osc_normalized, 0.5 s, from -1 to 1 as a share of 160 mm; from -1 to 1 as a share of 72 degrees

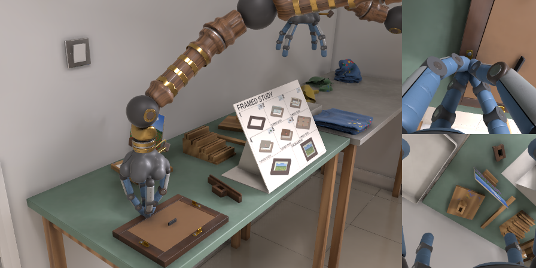R 716 -197 1131, 0 0 -100, 0 100 0, 195, tips 0 -110 179, 109 0 179, 0 109 179, -109 0 179. L 588 725 823, 0 1 -100, -44 -90 -1, 0, tips 0 8 180, 12 2 180, 1 -8 181, -11 -2 181. Base. Camera -210 1306 1433, 66 -65 -37, -70 -71 0

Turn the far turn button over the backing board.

[0.000, 0.000, 0.000, 0.000, 0.000, 0.000, -1.00, 0.000, 0.000, 0.000, 0.000, 0.000, 0.000, 0.000, 0.000, 0.000, 0.000, 0.000, 0.000, -0.064, -0.073, -0.003, 0.000, -0.006, 0.585, 1.00, 0.000, 0.000, 0.000, 0.000, 0.000, 0.000, 0.000, 0.000, 0.000, 0.000, 0.000, 0.000, 0.000, 0.000, 0.000]
